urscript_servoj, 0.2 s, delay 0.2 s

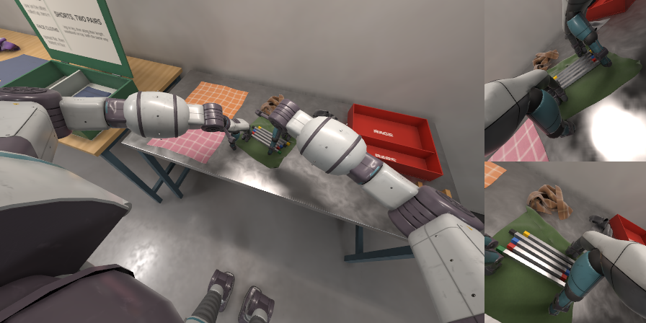R joints 73 18 -75 93 30 -91 83, 690 80 34, -16 4 -99, 96 -24 -17, 119, tips 22 -14 152, 30 128 154, 5 130 155. L joints 71 63 -82 113 38 -44 46, 630 252 20, 0 -1 -100, -94 35 -1, 55, tips 21 -20 153, 30 -96 155, 6 -95 154. Torso joints 513. Base. Head 24 57. Camera 154 28 671, 49 22 -84, 41 -91 0
servoj([1.2768, 0.3147, -1.3176, 1.6306, 0.5198, -1.5810, 1.4551]) # right
rq_move(0) # right
set_thumb([0.022, -0.014, 0.152]) # right
set_index([0.030, 0.128, 0.154]) # right
set_middle([0.005, 0.130, 0.155]) # right
servoj([1.2441, 1.1074, -1.4247, 1.9707, 0.6596, -0.7690, 0.8084]) # left
rq_move(138) # left
set_thumb([0.021, -0.020, 0.153]) # left
set_index([0.030, -0.096, 0.155]) # left
set_middle([0.006, -0.095, 0.154]) # left
set_torso([0.513])
set_base([0.000, 0.000, 0.0000])
set_head([0.4212, 1.0013])

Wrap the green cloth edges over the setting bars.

servoj([1.2963, 0.3112, -1.3135, 1.5673, 0.5416, -1.5379, 1.4190]) # right
set_thumb([0.021, -0.013, 0.152]) # right
set_index([0.030, 0.130, 0.154]) # right
set_middle([0.006, 0.130, 0.154]) # right
servoj([1.2403, 1.1046, -1.4262, 1.9653, 0.6553, -0.7650, 0.8103]) # left
rq_move(137) # left
set_thumb([0.022, -0.020, 0.153]) # left
set_index([0.029, -0.096, 0.155]) # left
set_middle([0.005, -0.096, 0.154]) # left
set_base([0.000, 0.000, -0.0001])
set_head([0.4196, 1.0009])
